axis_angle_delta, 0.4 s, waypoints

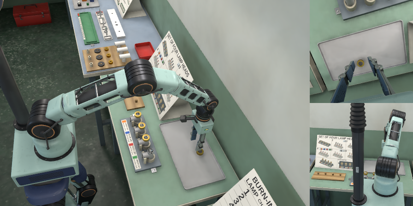R 623 2 87, -2 0 -100, -5 100 0, 50. Base. Camera 203 -697 1182, 20 65 -73, 97 -25 4

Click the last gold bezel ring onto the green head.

position: 2.8 -1.0 -2.2; rotation: -0.19 -0.65 -0.73 1.2; gripper: 4.9
